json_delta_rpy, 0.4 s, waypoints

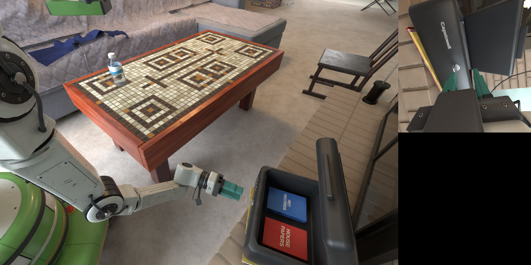R 785 99 400, 90 -42 -7, 6 -3 100, 40. Camera 610 -238 1080, 5 70 -71, 100 -6 1

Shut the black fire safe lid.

{"arm": {"position": {"x": 39.0, "y": -10.1, "z": 159.6}, "rotation": {"roll": 8.0, "pitch": 25.1, "yaw": -4.2}}}
